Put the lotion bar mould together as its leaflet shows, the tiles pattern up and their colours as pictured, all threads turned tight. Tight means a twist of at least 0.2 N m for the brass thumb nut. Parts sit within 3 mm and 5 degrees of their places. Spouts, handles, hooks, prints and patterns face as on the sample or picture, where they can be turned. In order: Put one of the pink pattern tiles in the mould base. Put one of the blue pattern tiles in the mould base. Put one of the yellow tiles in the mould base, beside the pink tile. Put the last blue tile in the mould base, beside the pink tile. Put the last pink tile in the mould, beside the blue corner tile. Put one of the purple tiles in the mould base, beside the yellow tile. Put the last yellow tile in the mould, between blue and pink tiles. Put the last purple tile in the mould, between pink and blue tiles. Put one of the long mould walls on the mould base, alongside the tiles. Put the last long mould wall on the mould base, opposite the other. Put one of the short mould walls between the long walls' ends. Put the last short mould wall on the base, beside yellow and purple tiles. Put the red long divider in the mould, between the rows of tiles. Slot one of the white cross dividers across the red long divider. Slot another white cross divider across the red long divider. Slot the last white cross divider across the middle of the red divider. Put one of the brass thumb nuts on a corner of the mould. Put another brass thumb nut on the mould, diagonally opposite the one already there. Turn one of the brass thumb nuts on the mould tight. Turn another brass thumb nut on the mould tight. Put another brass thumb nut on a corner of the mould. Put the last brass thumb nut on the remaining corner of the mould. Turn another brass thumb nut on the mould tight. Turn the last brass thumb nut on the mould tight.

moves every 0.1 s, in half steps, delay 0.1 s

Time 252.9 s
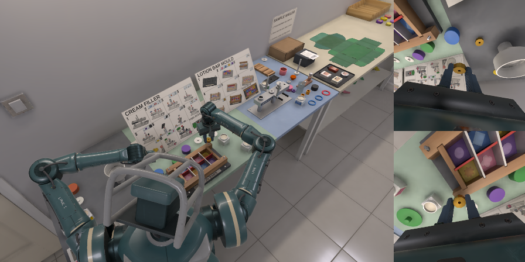C547 R500742456499600499407499464028e555692405 L432728415496588547400499492028e364667366

L592500452498514498500e562482531
L594500452498514500500
L594500454500514500500
L588502455500512498500
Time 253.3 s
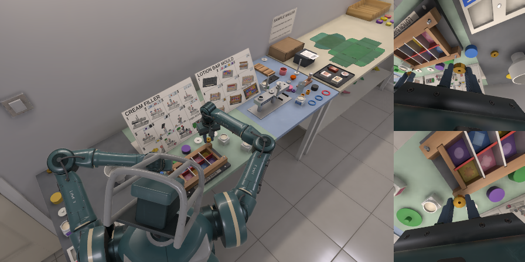C547 R500742456499600499407499464028e555692405 L453728405500588547400499503028e379663373

L582508456500512498500
L568522466500510500500
L550538474500508500500
L527548485
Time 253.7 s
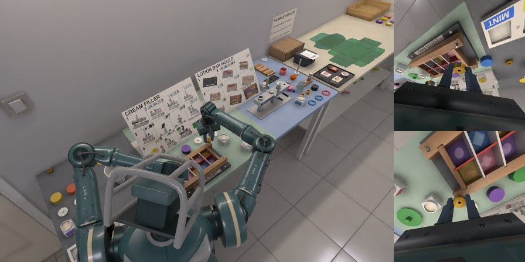C547 R500742456499600499407499464028e555692405 L468733397504588547401499510028e394663377

L513548493500502498500
L503534497
L500518500
L498508500
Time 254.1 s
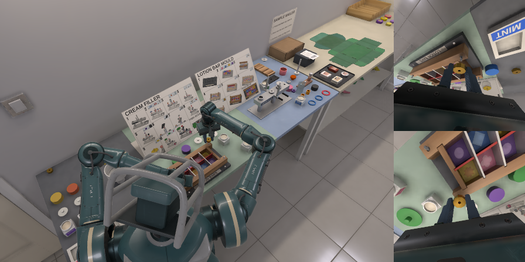C547 R500742456499600499407499464028e555692405 L470741396505588546401500511028e397667380

L500502500
hold
hold
R500500500500496500500 L498502500
R500502500500490500500 L498504502
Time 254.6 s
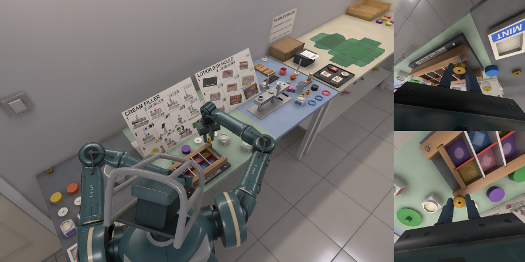C547 R500742456499600499407499464028e555692405 L470741396505588546401500511028e397667380

R500502502500480500500 L500510502
R502502502500474500500 L500514500
R502504500500472500500 L500516500
R500506500502472500500 L500516498
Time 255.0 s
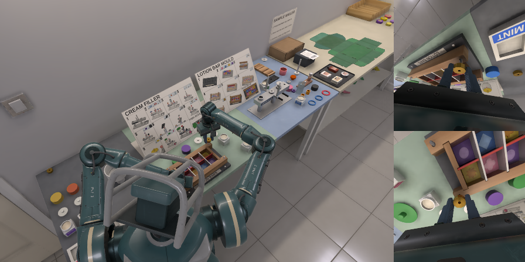C547 R501743456499600499414499450028e555693405 L469743396505588547401500511028e397668380

R500510502500480500500 L500520500
R500514502500488500500 L500522500
R500516502
R500516502
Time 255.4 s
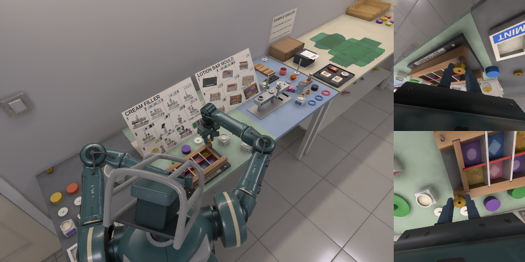C547 R500745456499600500421500438028e555694405 L469743397505588548401500511029e397668381

R500514502
R500508500
hold
hold
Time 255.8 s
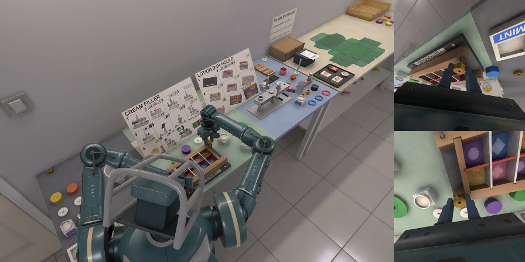C547 R500747456500600500421500438028e555695405 L470743397505588548401500511028e397668381

L500512498
L497506497
L497504497
hold
L502500500
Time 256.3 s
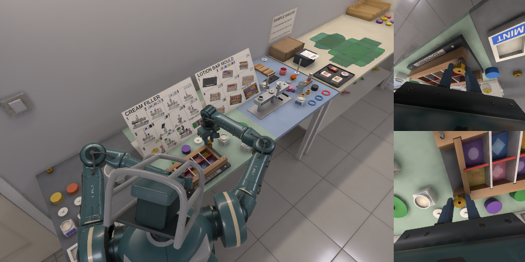C547 R501747456500600500421500438028e555695405 L469744396505588547401500511028e397669381

hold
hold
L502500502
hold
L502500502
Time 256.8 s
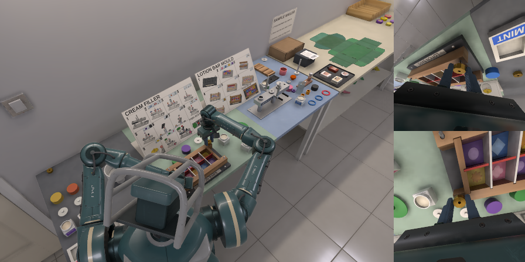C547 R501747456500600500421500438028e555695405 L470744396505588546401499511028e397669381

hold
L501500504
hold
L499500504
hold
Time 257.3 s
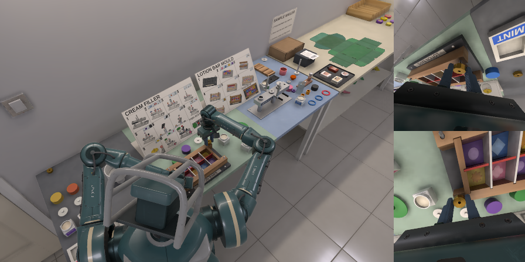C547 R501747456499600500421500438028e555695405 L469744396505589546401500511028e397669381

L498500502
hold
L498500500
L500500500
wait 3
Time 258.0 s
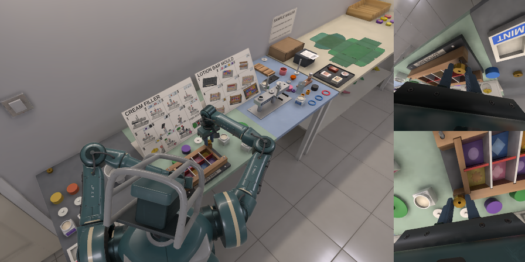C547 R501747456500600500421500438028e555695405 L469744396505588547401500511028e397669381

L500502500
L500504500
L500508500
L500508500
L500506502
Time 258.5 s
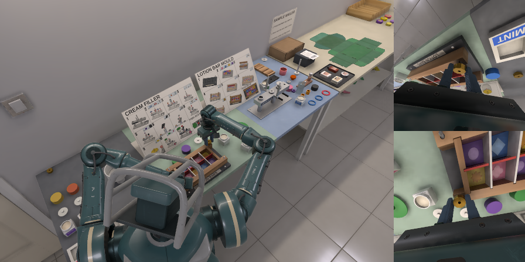C547 R501747456499600500421500438028e555695405 L469745396505588546401500511029e397669381

L500506502
hold
hold
L500504502500500500511
hold
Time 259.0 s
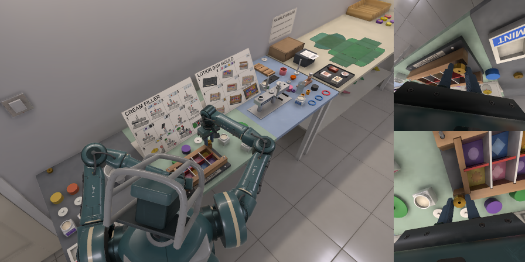C547 R501747456500600500421500438028e555695405 L469745396505588547401500511028e398669381

hold
hold
hold
hold
R500506500498544500500 L500492500500498500500
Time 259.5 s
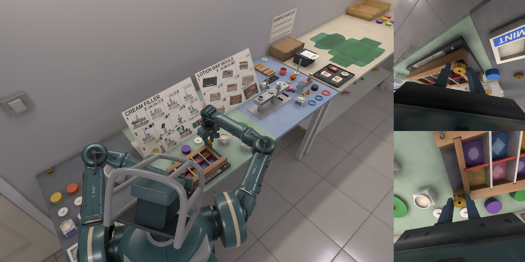C547 R501747456499600500421500438028e555695405 L469746396505588547401500511039e398670381

R500506500498588500500 L500484500498494500500
R500506502500602500500e498492500 L498480500498480500500
R500506502500604500500 L496480501496464499500e521482493
R502506502498606500500 L494486499493446497500
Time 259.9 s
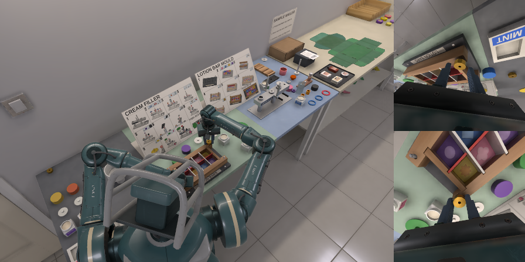C547 R500747456500600500400500505028e555693405 L469742396498589545400500496039e400667380

R502506502498606500500 L492492500493432497500
R502506502500606500500 L494498499491426498500
R502506502500606500500 L495500497491422498500
R504506501500606500500 L495502495493420495500
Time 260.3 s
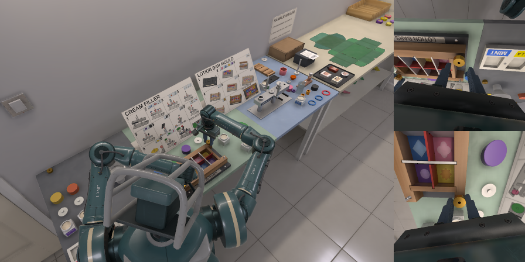C547 R500747456500600500433500575028e555693405 L467741396478592533418500443039e408667380

R504506501500606500500 L495502495495422495500
R504506501500604500500e500492500 L497500495494422493500
R504506499500604500500 L501500494496422493500
R504506499500606498500 L501500496498422492500
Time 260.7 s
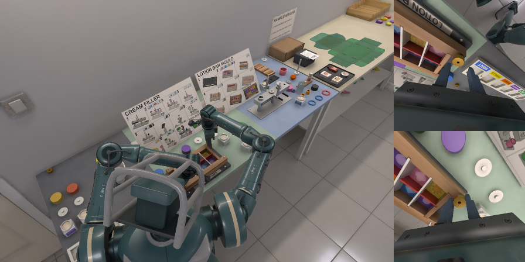C547 R500747456499600500506500600028e555692405 L467741394469594512466501406039e412669381

R506506499500606498500 L501500496498420492500
R506506499500604500500 L501500496500422492500
R505506497498604498500 L503502495502422491500e487496499
R503506497498606498500 L503500495502420491500
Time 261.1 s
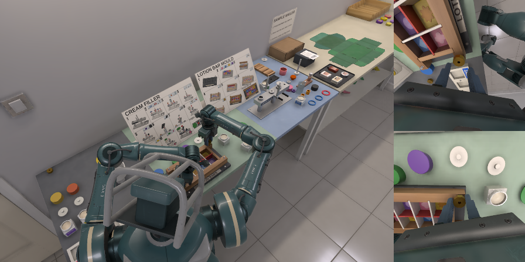C547 R500747457499600500575500566028e555692405 L467741393473596494526501403039e410670382

R503506497498606498500 L503500497505420493500
R503506495498606498500e502494498 L506500499505422493500
R503504495498606500500 L506500499507420494500
R503504495498604500500 L504500499507420494500
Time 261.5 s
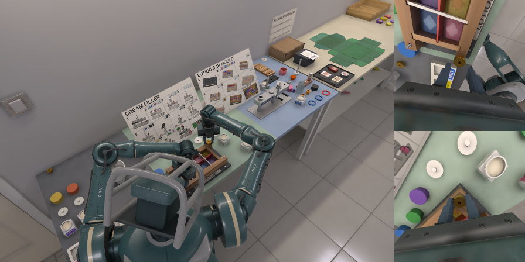C547 R500747457500600501600500492028e555691404 L468741393486598485577501436039e406668381

R501504496498604500500 L504500501507422496500
R501504496498606500500 L504500501508422498500
R501504496498606500500e498492500 L504500501508420500500e492466481
R499504496498604500500 L503500503510420500500
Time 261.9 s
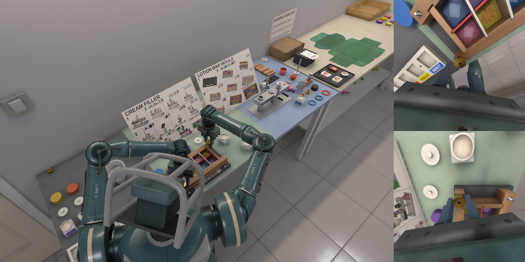C547 R501747457500600500565500424028e555690404 L469741393498599486600501492039e403663378

R499504496498606500500 L503500503510420500500
R500504498498604500500 L501500504509422502500
R500504498498604500500 L501500504507422505500
R500504498500606502500 L500500502506420507500
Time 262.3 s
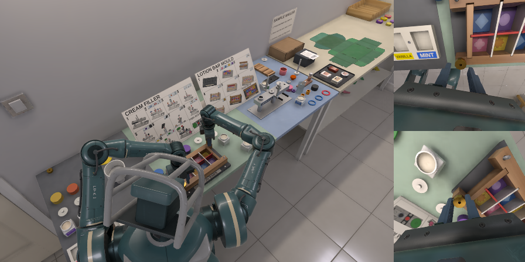C547 R501747456500600500491500400028e554689404 L469741394503600493586501551039e404655373

R500504498500598502500 L501500504506422507500
R500504500500560500500 L501500504506430507500
R500504500500522500500 L498500502505438505500
Re498494500 L498500500505456503500
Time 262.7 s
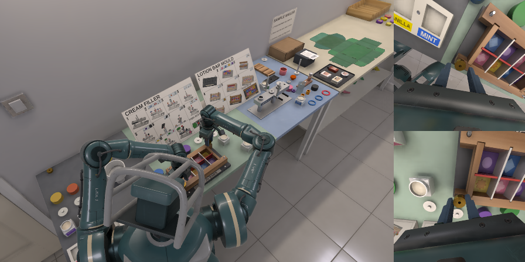C547 R501747456500600500447500415028e555689404 L469740395501600499548501588039e410648368

L498500500502474502500
L500502502500488502500
hold
L500500500500500500500
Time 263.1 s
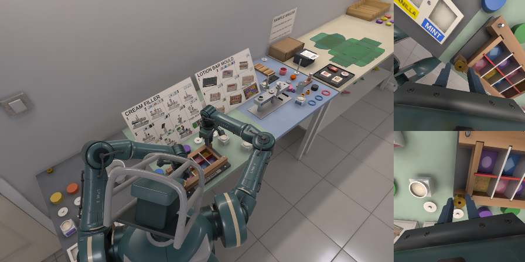C547 R501747456500600500447500415028e554688404 L469741395500600500536500593039e412647366

hold
hold
L500502502
L500506502
L500512502
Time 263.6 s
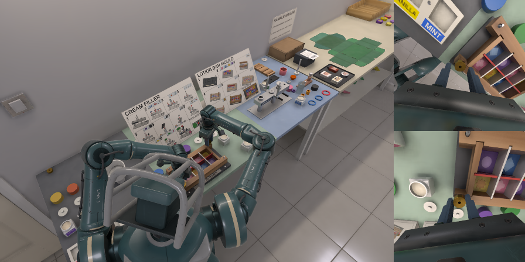C547 R501747456500600500447500415028e554688404 L469741395500600500536500593039e412647366

L500518502
L500520502
L498518502
L498514500
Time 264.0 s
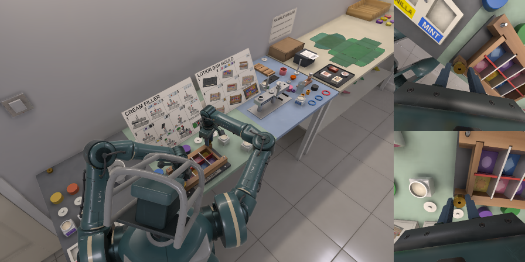C547 R501747456500600500447500415028e554688404 L469744395500600500536500593039e413649368

L500510500
hold
hold
hold
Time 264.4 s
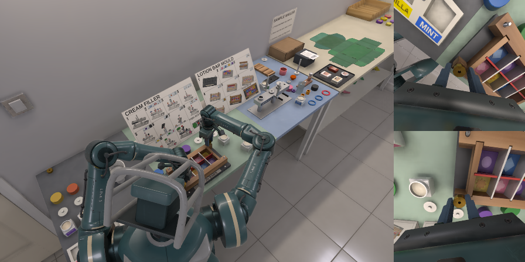C547 R501747456500600500447500415028e554688404 L469746395500600500536500593039e413649368

L500500500500500500491
hold
L500500502500500500491
hold
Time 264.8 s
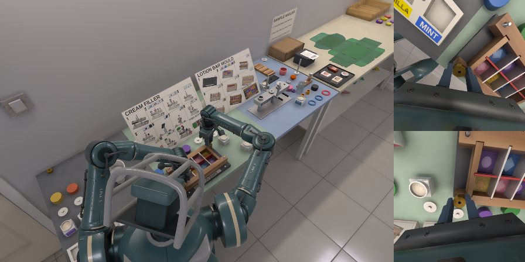C547 R501747456500600500447500415028e554688404 L469746395500600500536500593028e413649368

L500500500500500500491
hold
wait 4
R500504500500502500510 L500500502500546498500
R500504500500494500508 L500500502500592498500
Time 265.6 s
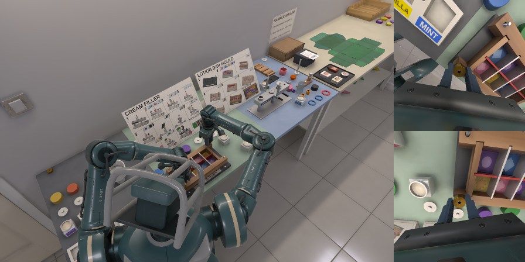C547 R501747456500600500447500415029e554688404 L469746395500600500541500591028e412650369

R498502500500456500500 L500500502500606498500
R500500500500418500500 L500498502500606500500
R500500502500402500500 L500498502500608498500
R500500500500398500500 L500498502500608498500
